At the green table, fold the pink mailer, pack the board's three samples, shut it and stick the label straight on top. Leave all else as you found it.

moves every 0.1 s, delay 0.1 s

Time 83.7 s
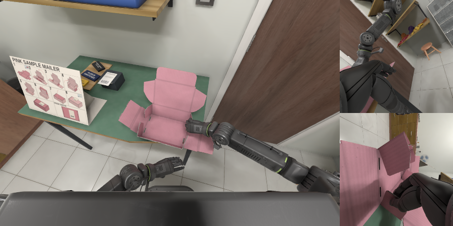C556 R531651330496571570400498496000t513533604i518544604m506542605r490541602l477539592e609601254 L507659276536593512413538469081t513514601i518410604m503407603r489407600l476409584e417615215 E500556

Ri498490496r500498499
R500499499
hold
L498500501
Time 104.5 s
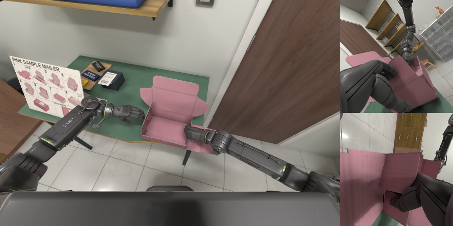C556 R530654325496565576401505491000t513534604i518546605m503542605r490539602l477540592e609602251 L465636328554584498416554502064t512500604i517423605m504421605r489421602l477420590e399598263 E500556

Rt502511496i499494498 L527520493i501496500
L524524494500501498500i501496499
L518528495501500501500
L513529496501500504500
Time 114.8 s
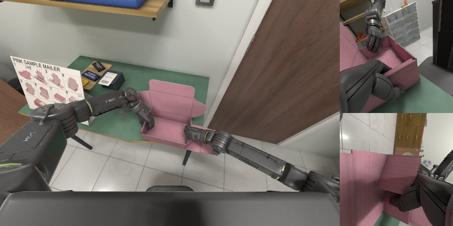C556 R530655326497565576400505491000t514534604i518545605m505542606r489540602l477539592e609602251 L472658330491595470404499527005t515469603i518452604m504451603r490451601l476451592e420583297 E500556

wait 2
L499510498t501476488i499510496m500503499r500501500
L499511498t501480491i499508497m500502499
L499512498t500482493i499506498m500501500
Lt500484494i500505498
L499512498t500485495i500505499m500500501r500501500
Lt499486495i500504499
L499512498495499501500t499487495
Li500503499
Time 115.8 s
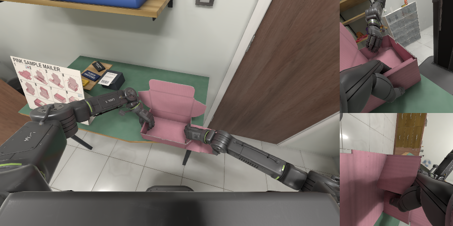C556 R530655326497565576400505491000t514534604i518545605m505542606r489540602l477539592e608603252 L472658331492595471404500527007t515471603i518452604m504450604r490451602l477451592e420583298 E500556

Lt499488496
hold
L498511497t499484494i499505498m500501499
L498507497t501474488i499510496m500504498r500503499
L498503497t501471485i499512495m500505498
L498499498t502469484i500514494m500506497l500501500
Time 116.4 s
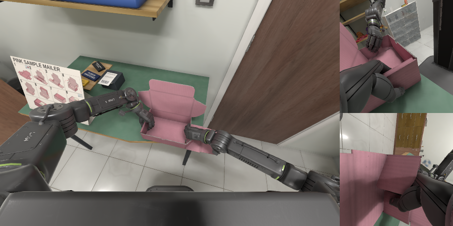C556 R530655326497565576400505491000t514534604i518545605m505542606r489540602l477539592e608603252 L472658331492595471404500527006t515470603i517452604m504451604r490451602l477451592e419583297 E500556

L499497498
Rt501527486i498484492m500488493l501499499 L499495498r501504499
L500494498l501502500
Rm500487492r502493496 L500494498i497513494
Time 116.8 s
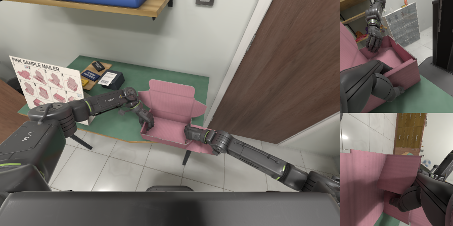C556 R530655325497566575400505491000t514534604i518545605m503542606r489540602l477539591e609602250 L472657329491595470404499527004t514469603i520453604m503452603r490452602l476452592e419582297 E500556

Rm502485490 Lm500504498r500503499l501501500
Lt504470483l501499500
Rm501487491r502494497
hold
Ll501501500
hold
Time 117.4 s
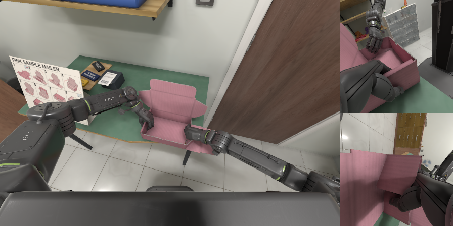C556 R530655325497566575400505491000t514534604i518545605m504542605r490539602l477539591e609602250 L472656329490594469404499527004t513469603i516453604m503452603r490453602l477453592e419582297 E500556

Lt505470483m501504499
L499500499
L499504499
L499509499t506470483l500499500
L499511499m500504498
L500511499
